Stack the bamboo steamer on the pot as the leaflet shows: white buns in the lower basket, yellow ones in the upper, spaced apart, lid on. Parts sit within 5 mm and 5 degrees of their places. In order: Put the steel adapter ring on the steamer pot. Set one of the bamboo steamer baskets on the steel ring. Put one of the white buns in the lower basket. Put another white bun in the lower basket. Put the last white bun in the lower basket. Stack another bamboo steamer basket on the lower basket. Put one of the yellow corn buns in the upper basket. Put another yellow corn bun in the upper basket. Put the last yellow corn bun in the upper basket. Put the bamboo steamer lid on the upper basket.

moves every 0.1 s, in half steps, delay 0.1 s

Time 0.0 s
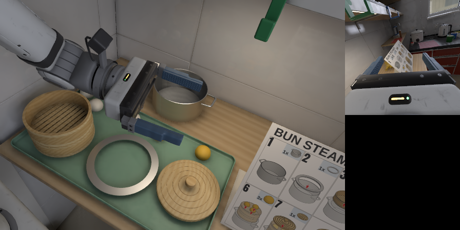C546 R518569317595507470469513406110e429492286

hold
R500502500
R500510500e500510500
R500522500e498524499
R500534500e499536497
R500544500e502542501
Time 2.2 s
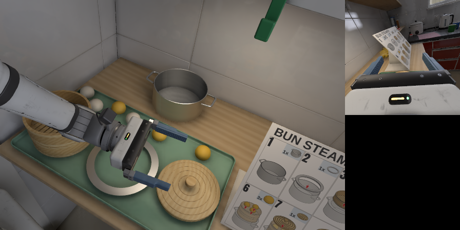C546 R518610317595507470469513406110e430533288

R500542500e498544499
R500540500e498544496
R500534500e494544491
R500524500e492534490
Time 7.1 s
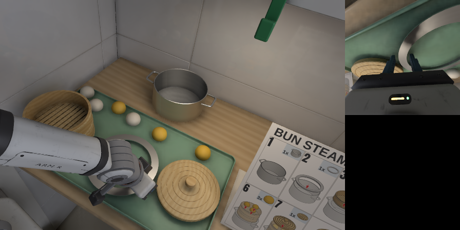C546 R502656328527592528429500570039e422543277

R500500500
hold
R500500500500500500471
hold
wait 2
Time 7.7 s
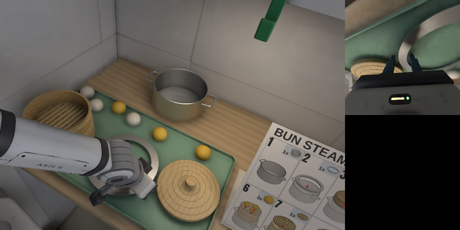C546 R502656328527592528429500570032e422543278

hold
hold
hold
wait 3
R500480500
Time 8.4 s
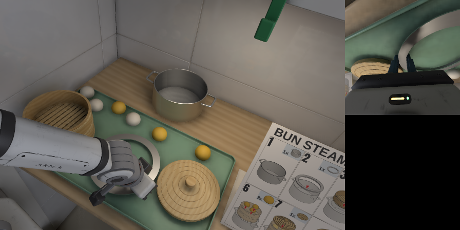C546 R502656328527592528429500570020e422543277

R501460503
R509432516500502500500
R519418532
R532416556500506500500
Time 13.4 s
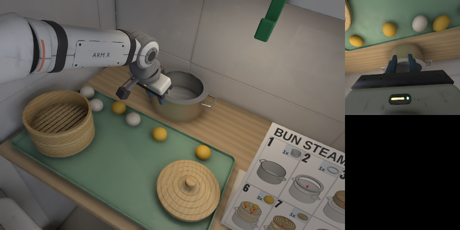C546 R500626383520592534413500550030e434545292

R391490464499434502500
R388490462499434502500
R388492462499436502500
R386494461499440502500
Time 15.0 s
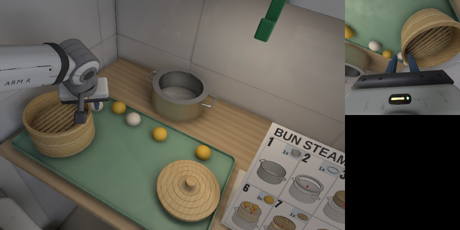C546 R457628370491592538403500476030e419543271

R495552521
R496538517500500500500
R497520508
hold
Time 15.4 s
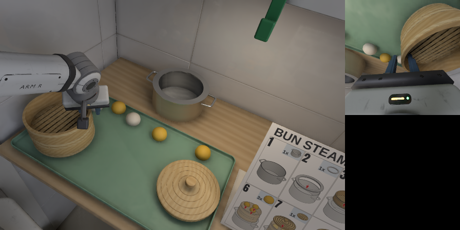C546 R456637374491592538403500476030e422543276

hold
hold
R500498500500500500470
hold
hold
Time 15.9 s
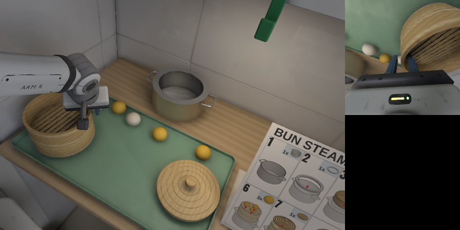C546 R456637374491592538403500476014e422543276

hold
hold
hold
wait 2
R500484500
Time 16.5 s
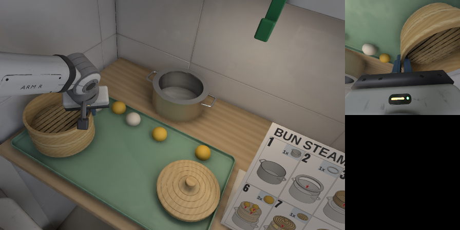C546 R456637374491592538403500476006e422543276

R502468501
R511456505
R527456511499502502500
R551462518499510502500
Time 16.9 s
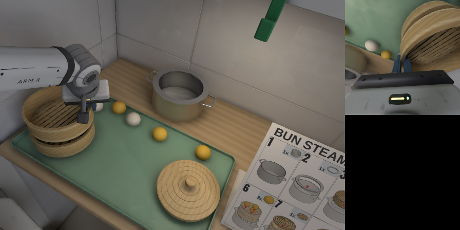C546 R460628375491592538403500477006e422543276

R572470522500520500500
R586478523500530500500
R593480520500536500500
R589484515500538500500
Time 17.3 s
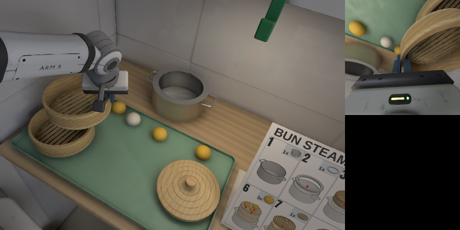C546 R475624379498592539400500494006e426543282

R581486512500540500500
R574490509500540500500
R569492509500540500500
R565492508500540500500
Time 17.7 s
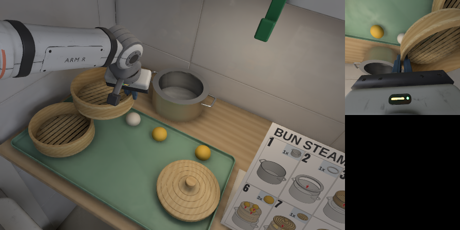C546 R490622381508592538402500522006e431544288

R560492507501540498500
R556494507501538498500
R553494507500538500500
R554494510502540501500
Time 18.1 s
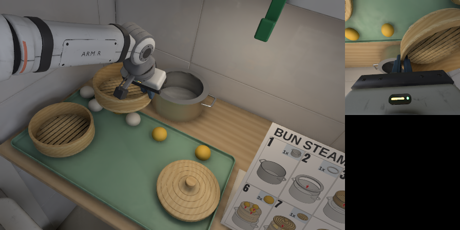C546 R504621383520592533414500551006e435545292

R553496512502540501500
R551498511500540500500
R550498512500538500500
R550498515500538500500
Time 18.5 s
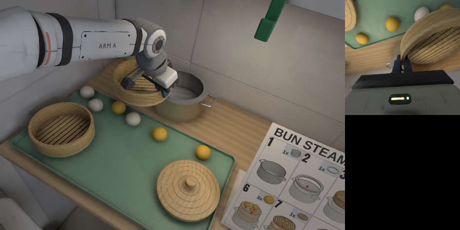C546 R513621386527592527429500570006e440547299

R552498519501540498500
R555500523501540498500
R555502526500538500500
R557504529502536501500
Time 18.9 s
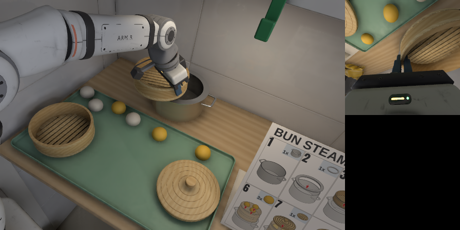C546 R525621391534592517454501589006e446550307

R557506529502534501500
R550506527501526498500
R537506520501518498500
R521504512
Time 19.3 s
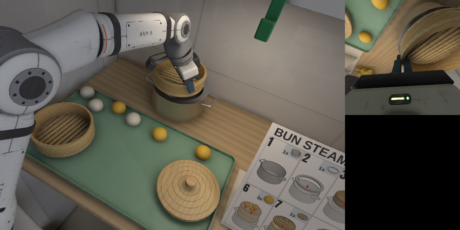C546 R534623396537592511470501595006e454556317

hold
hold
hold
hold
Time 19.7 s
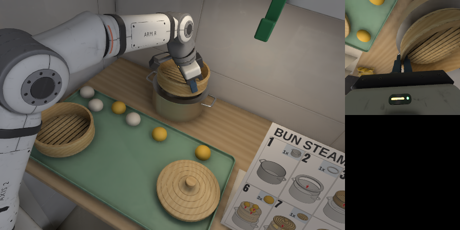C546 R535623396537592511470501595006e455557317

R500508500502500501500
R500518500503500502500
R500524500
R500520500
R499516502
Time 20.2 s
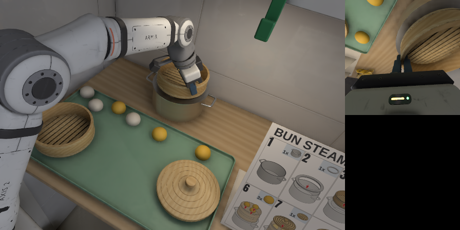C546 R535626396537592512470499595006e455557318

R500514500
hold
hold
hold
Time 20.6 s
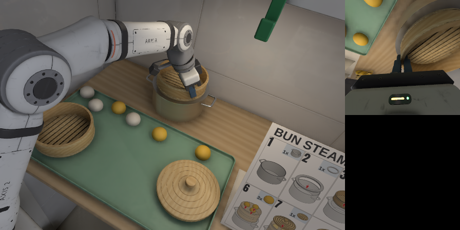C546 R535628396537592512470499595006e455557318

R500500500
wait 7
R500498500500500500516
R500500500
hold
hold
hold
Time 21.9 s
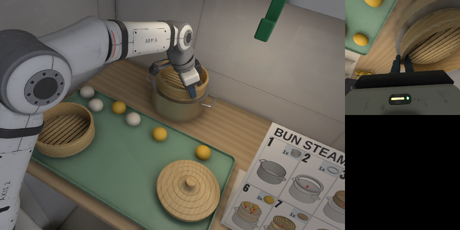C546 R535628396537592512470499595022e455557318

hold
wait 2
R500480500
R498460499
R493440495
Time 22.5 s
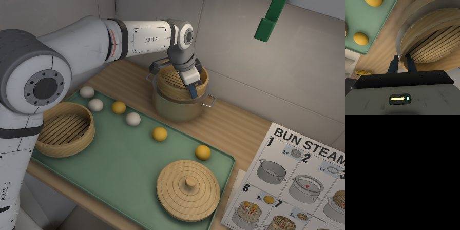C546 R535623396537592512470499595022e455557317

R485436490500498500500
R460446480499486502500
R434468469496472502540
R411498464494456505540
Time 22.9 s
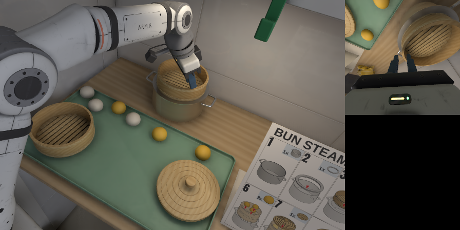C546 R525614391534593516458500591027e449552311

R400524466491446506540
R399544470490440508536
R404552473489438509500
R411560478490438510500
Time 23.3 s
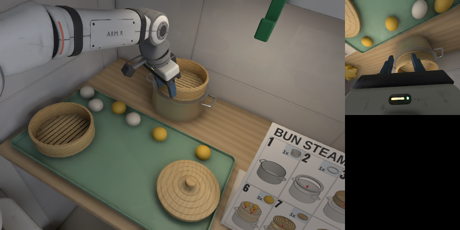C546 R508622386523595521428503569058e440547300

R412566484490440510500
R416574491492442509500
R425578500493448507500
R445568506494462505500
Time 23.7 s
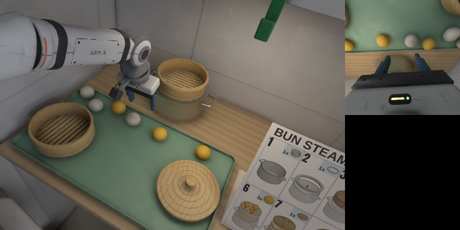C546 R491636384509597522406501535067e437546299

R464550510495476504500
R484528506498488503500
hold
hold
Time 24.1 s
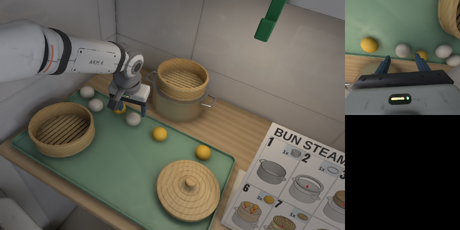C546 R486643385505598520403500524067e438547301

hold
hold
R499514502
R499532504
R502548508
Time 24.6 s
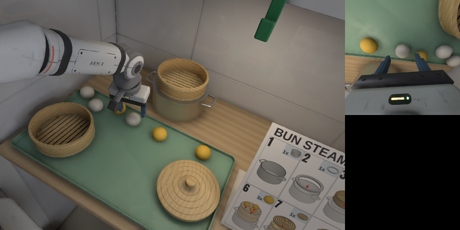C546 R486646385505598520403500525067e439547303

R505554511
R503548509
R502538508
hold
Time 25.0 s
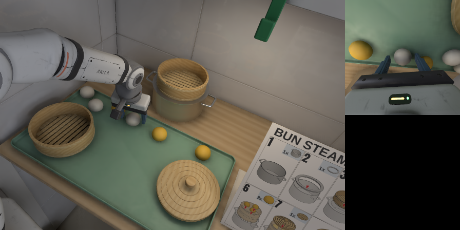C546 R487655387505598520403500525067e442550308

hold
R500500500
hold
hold
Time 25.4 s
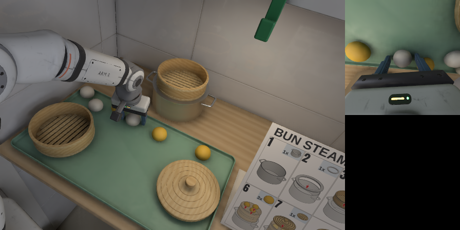C546 R487656387505598520403500525067e442550308

R500500500500500500480
hold
hold
hold
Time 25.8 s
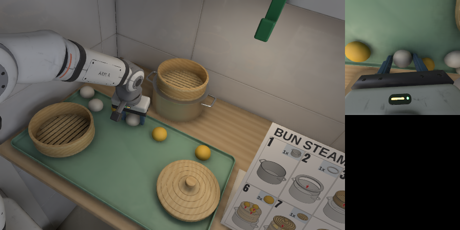C546 R487656387505598520403500525051e442550308

hold
hold
hold
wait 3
R498484496
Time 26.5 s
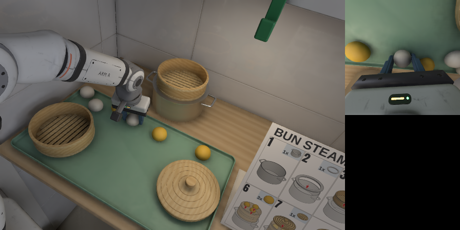C546 R487656387505598520403500525048e442550308

R499466494
R503442492500506500500
R512424493500516500500
R522406503500532500500
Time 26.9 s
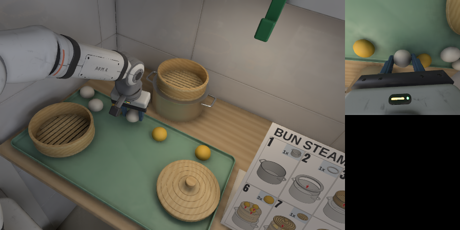C546 R488644386506598520405500532048e439548304

R533396513500546500500
R539400524500556500500
R543408532500558500500
R549420541500558500500
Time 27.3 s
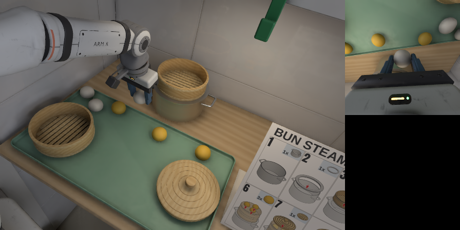C546 R495626390512598517421499561048e439548304

R554432549500558500500
R559446559500558500500
R564460570500558500500
R565486576501552498500
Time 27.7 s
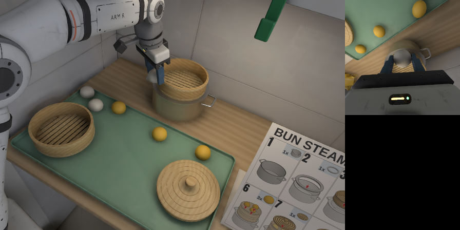C546 R506614402518598510451500587048e447554317

R560506575501546498500
R546518560501534498500
R533520544500522500500
R515512520
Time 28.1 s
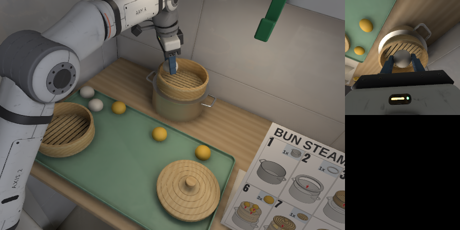C546 R516617414520598505475500597048e456566332

hold
R500500500
hold
hold
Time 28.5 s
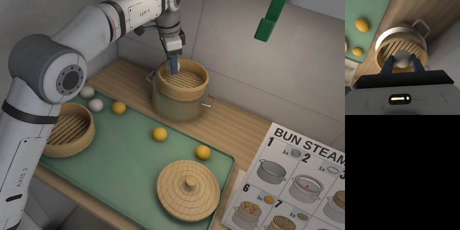C546 R517617415520598505476500597048e456567333

hold
R498516499
R496538499
R496556499
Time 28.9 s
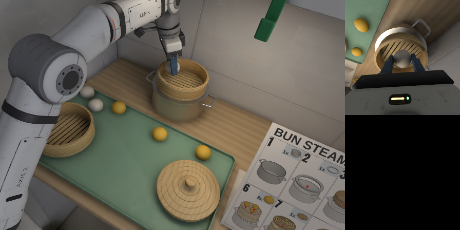C546 R517621415520598505476500597048e456566333

R497560501
R500552500
R500538500
R500518500
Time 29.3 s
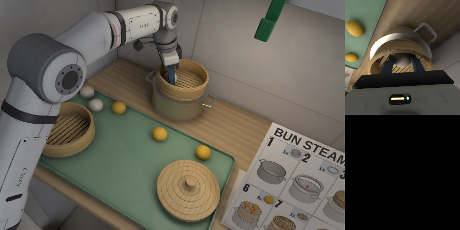C546 R516632415520598505476500597048e456566333

hold
R500502500
hold
hold
R500502500500500500509
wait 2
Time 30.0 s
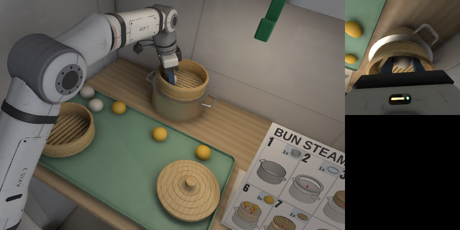C546 R516632415520598505476500597048e456566333

hold
hold
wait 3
R500480500
R500458500
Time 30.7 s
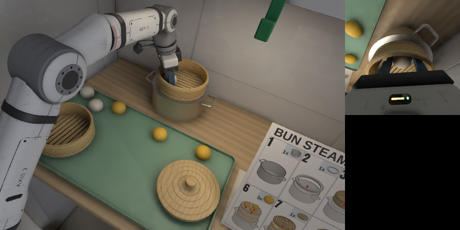C546 R516632415520598505476500597057e456566333

R499440497
R496440492
R484454474501496498500
R467470453501488498500
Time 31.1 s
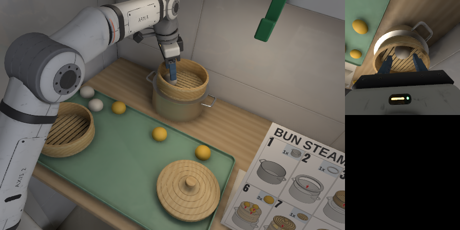C546 R515621414520598506475500597057e455564330

R446484437503472495500
R430494433507458493511
R414508439510448490500
R408520447510444490500
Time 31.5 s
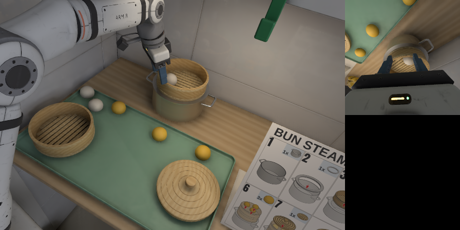C546 R502619401523596516451497587065e442551312

R406536465507444490500
R404544478507444490500
R404552492508448491500
R405556498507452493500
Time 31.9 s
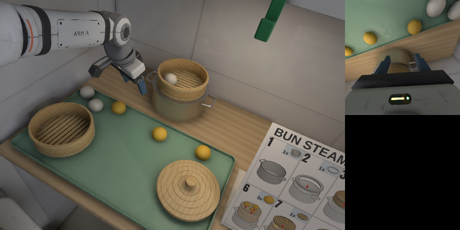C546 R483628395521593530421498561068e432546297

R403556500506460495500
R400554497506466495500
R401548496505474496500
R406544499502480497500
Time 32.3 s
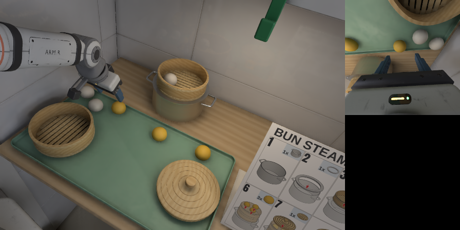C546 R461640395516591539408500539068e428544292

R423534503501486498500
R444524503503490499500
R472512502
hold
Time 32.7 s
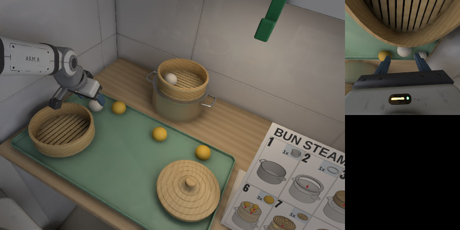C546 R451644395515590541406500533068e426544292

hold
hold
R501514506
R502530511
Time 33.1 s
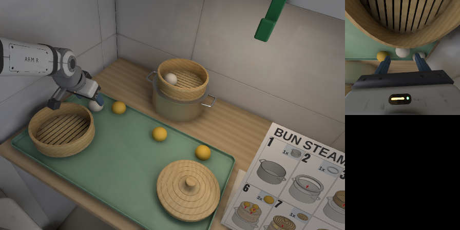C546 R451645395514590541406500533068e426544293

R504546519
R506552523
R507546522
R506534516
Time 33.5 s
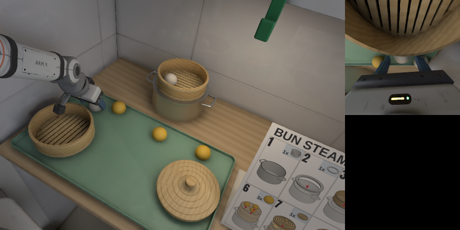C546 R452654400514590541406500533068e428546302

R503516507500500500500
R501506503
hold
hold
R500500500500500500480
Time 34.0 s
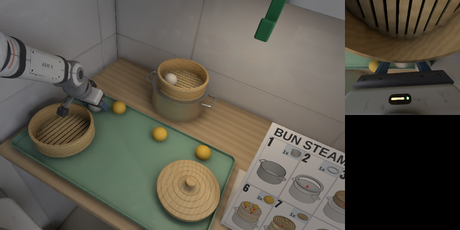C546 R452657401514590541406500533068e429547304

hold
hold
hold
hold
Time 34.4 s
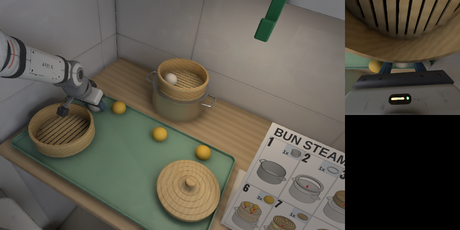C546 R452657401514590541406500533050e429547304

hold
hold
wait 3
R499484497
R502468494
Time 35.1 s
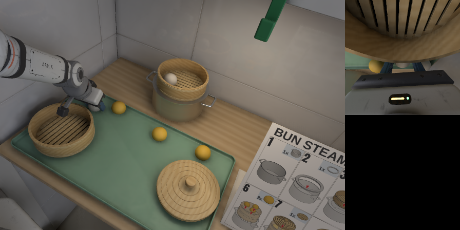C546 R452656401514590541406500533048e428547304

R507448483500504500500
R518436474500510500500
R543424466500522500500
R565420465500534500500
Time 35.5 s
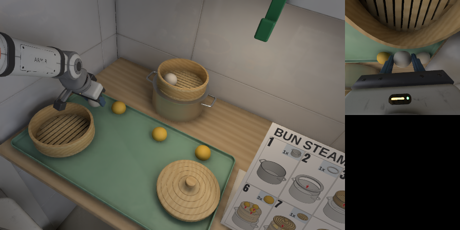C546 R458642395518590539410500543048e427545294

R585424468500546500500
R593430474498552499500
R598438480498556499500
R599446486500558500500
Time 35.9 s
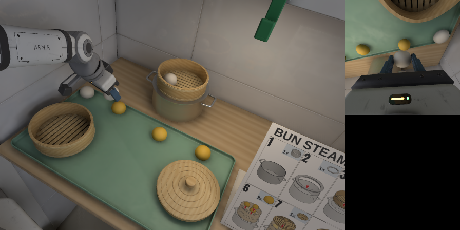C546 R474629391529590531427500568048e427544290

R601452491500558500500
R600458496498558499500
R601462501499558497500
R602466507499558497500
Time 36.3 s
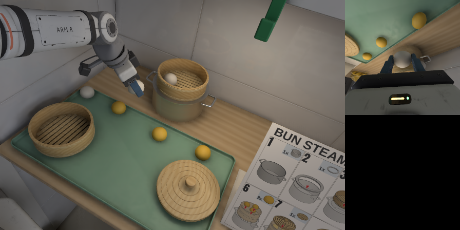C546 R497619390540590515464500593048e432546297

R604472515501558498500
R606478522500556500500
R607484532500554500500
R604492542499552497500
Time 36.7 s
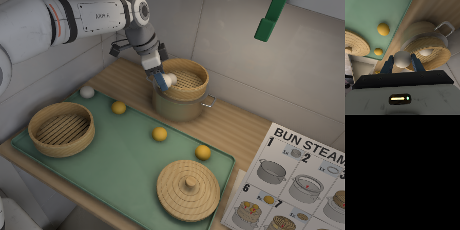C546 R515615394542591501498500600048e444552313

R592502553499544497500
R577508555501536498500
R555512547501526498500
R536512536501518498500
